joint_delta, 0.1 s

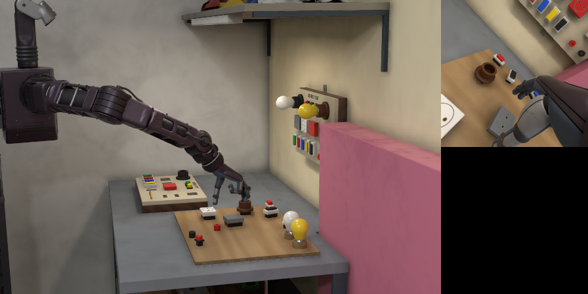R joints 93 69 -122 79 80 -27 27, 539 -433 82, 0 1 -100, 100 -9 0, 76, tips 12 -5 104, 20 83 105, 5 84 105, -8 34 55, -18 33 50. Torso joints 716. Base. Camera -164 -2043 564, 38 91 -18, 92 -39 -2

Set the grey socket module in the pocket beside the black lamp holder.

R480494504462536513461501t500499500i500501500m500500500r500500500l500500500 B500500500
